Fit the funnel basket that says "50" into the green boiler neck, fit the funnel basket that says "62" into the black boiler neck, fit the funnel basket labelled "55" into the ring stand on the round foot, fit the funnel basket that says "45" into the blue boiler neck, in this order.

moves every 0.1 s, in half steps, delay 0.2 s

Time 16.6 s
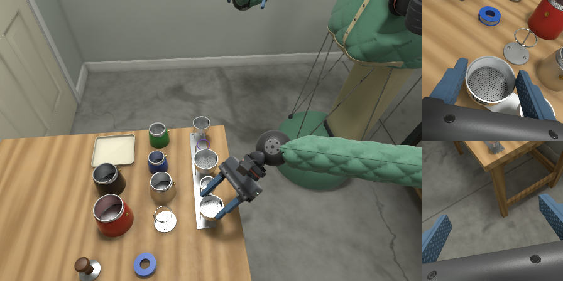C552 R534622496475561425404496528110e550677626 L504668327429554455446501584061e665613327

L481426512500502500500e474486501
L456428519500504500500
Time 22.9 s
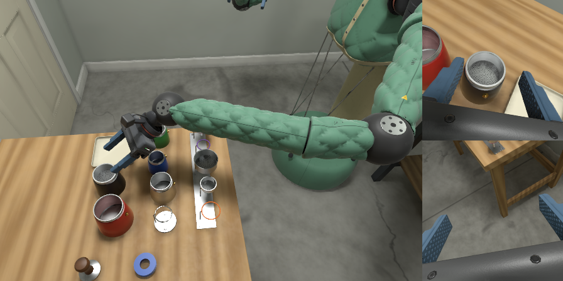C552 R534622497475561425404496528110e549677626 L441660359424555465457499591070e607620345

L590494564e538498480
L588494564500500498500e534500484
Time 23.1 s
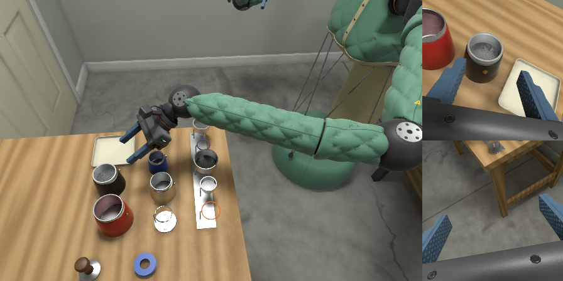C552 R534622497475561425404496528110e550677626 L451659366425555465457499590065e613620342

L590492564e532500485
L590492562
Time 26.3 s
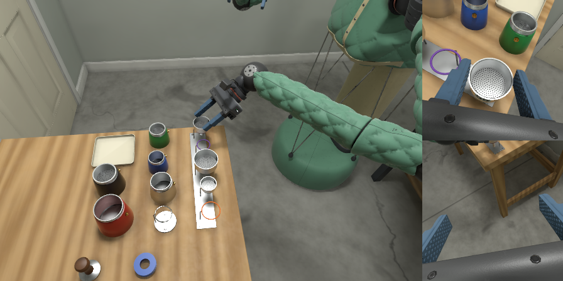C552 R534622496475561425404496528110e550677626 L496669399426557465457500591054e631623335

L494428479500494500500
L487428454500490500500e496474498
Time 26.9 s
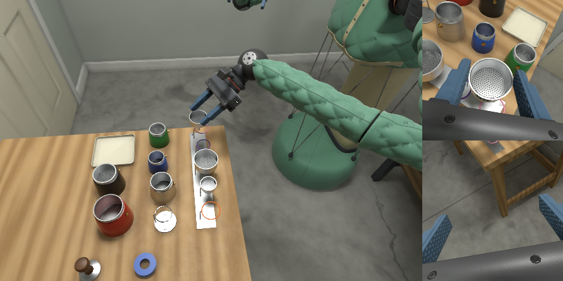C552 R534622497475561425404496528110e549677626 L493654386430558458449500586054e633616333

L473496402500486500500
L473496402500486502500e487498505
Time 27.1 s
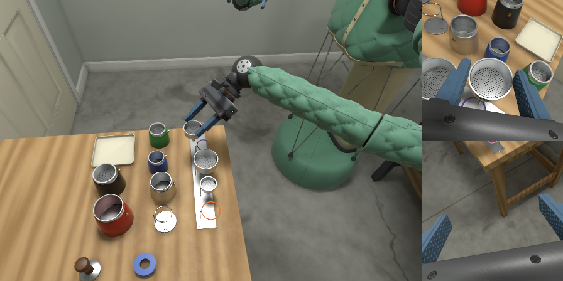C552 R534622496475561425404496528110e549677626 L489654375432558455445500584054e634616333

L473496402498484502500e485498504
L471494400498484500500e481502506
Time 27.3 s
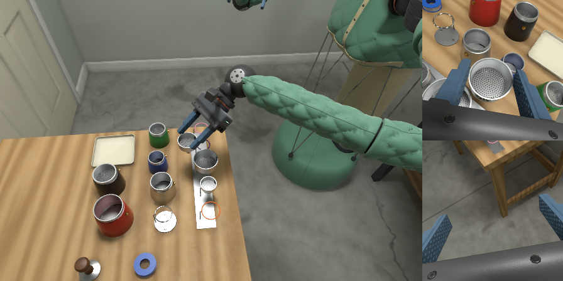C552 R534622496475561425404496528110e549677626 L486654367434558452442500581054e634617333

L471496402500486500500e477504508
L472498404500486500500e473502509
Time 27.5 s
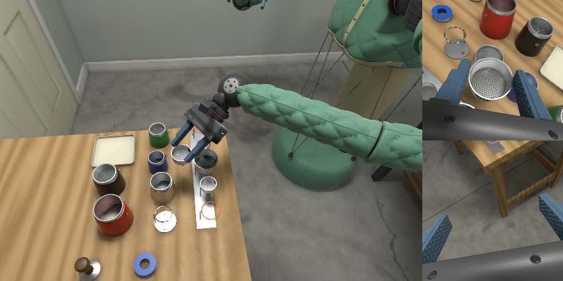C552 R534622497475561425404496528110e550677626 L482654353437557447436501577054e633616333

L474504409498486500500
L475508413498486500500
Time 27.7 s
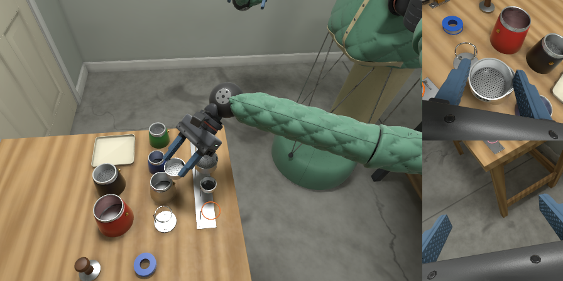C552 R534622496475561425404496528110e549677626 L479655342440558444432500573054e632615333

L483516438
L490520465500496502500
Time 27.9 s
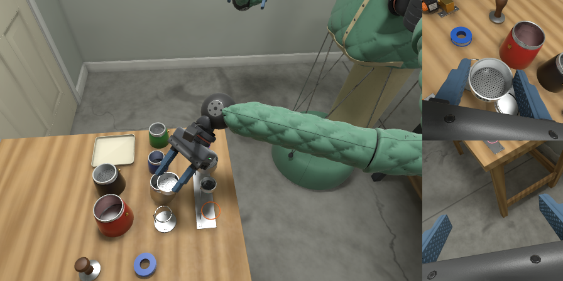C552 R534622496475561425404496528110e549677626 L475656331444558441428501570054e629616334

L497512488
hold
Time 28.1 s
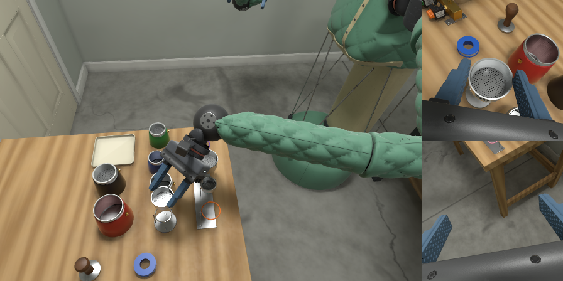C552 R534622496475561425404496528110e549677626 L474658325445558440426501568054e628617335

hold
hold
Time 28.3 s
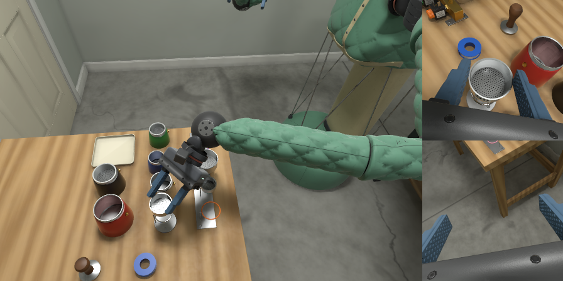C552 R534622496475561425404496528110e549677626 L473660324445557439426500567054e629617335

hold
L500496502
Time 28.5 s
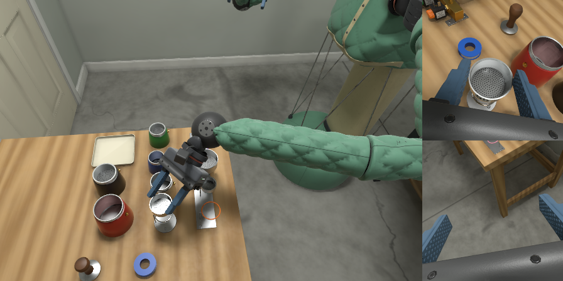C552 R534622497475561425404496528110e549677626 L473659324445557439426500567054e628617335

L500506502
L500522502
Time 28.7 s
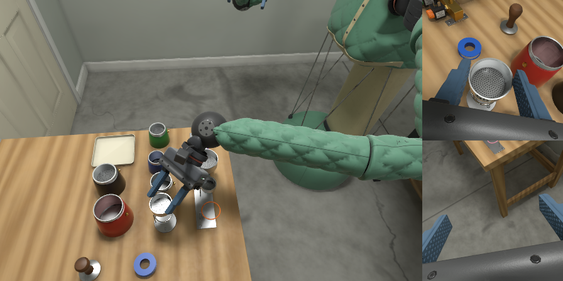C552 R534622497475561425404496528110e550677626 L473660324445557439426500567054e628617335

L502530502
L502524502
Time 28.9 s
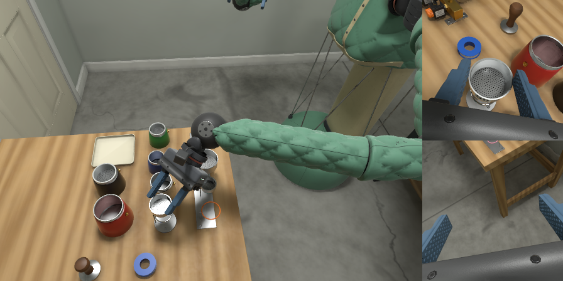C552 R534622497475561425404496528110e549677626 L473662324445558439426501567054e628619335

L502520502
L502518502
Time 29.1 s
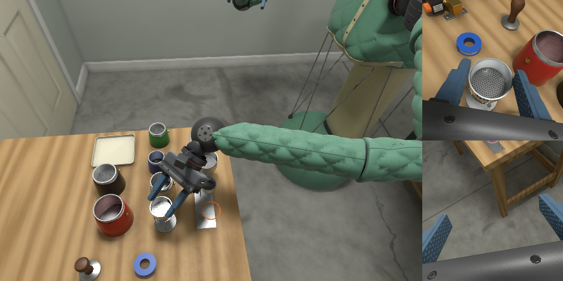C552 R534622496475561425404496528110e549677626 L473665324445557439426500567054e628619335

L502512502
L502504502
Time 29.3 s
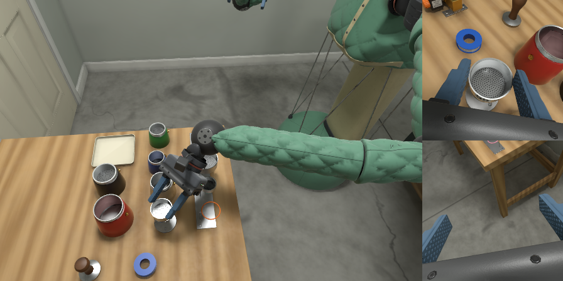C552 R534622496475561425404496528110e549677626 L473668324445557439426500567054e628620335

hold
hold
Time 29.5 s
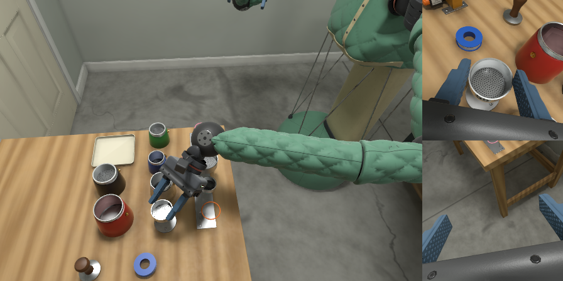C552 R534622497475561425404496528110e549677626 L473669324445557439426500567054e628621335

L502498500500500498500
hold
L502498502
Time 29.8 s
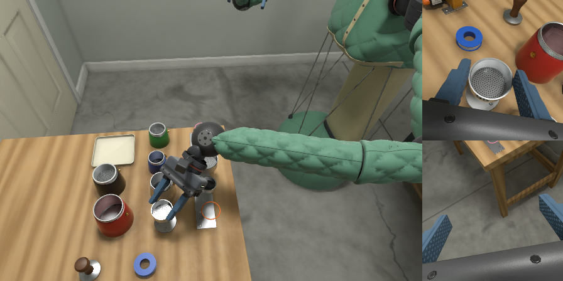C552 R534622497475561425404496528110e549677626 L473669324445557439426500567054e628621336

L502498502500500500510
L502498502500500500509
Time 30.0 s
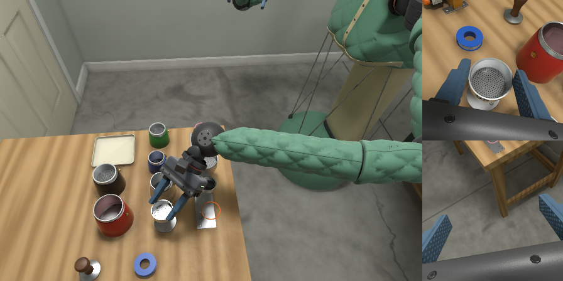C552 R534622497475561425404496528110e549677626 L473669324445558439426501567054e628621336

hold
hold
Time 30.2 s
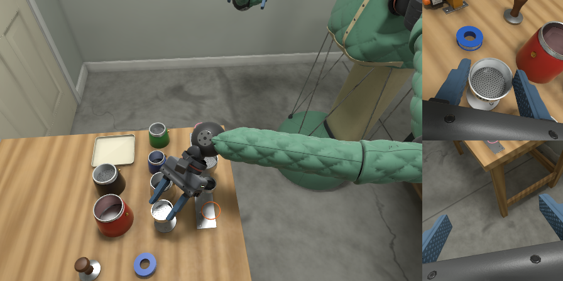C552 R534622496475561425404496528110e549677626 L473669324445558439426501567064e628621336

hold
hold
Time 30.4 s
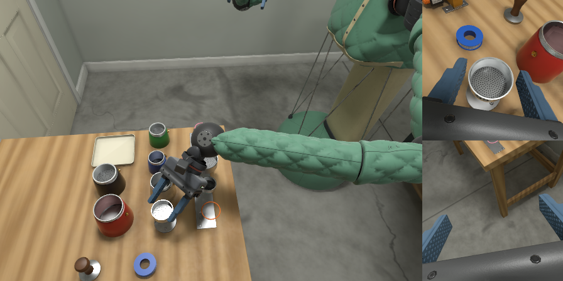C552 R534622496475561425404496528110e549677626 L473669324445558439426501567063e627621336

L502494502
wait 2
L504472504500496500500e481492506
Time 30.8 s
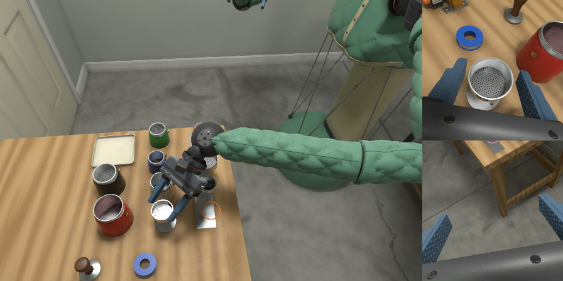C552 R534622497475561425404496528110e549677626 L473669324445558439426501567063e628621336

L511450507500490500500
L530452523502482500500
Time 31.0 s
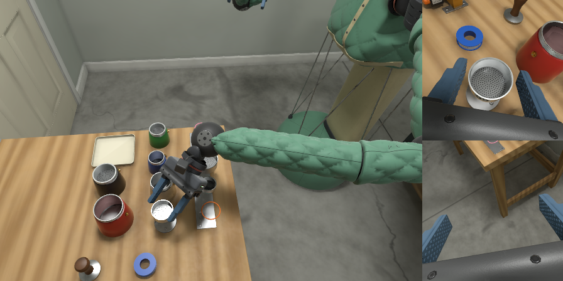C552 R534622496475561425404496528110e550677626 L473667324446558439425501566063e627620336

L550472540504474498492
L563480551504468498500
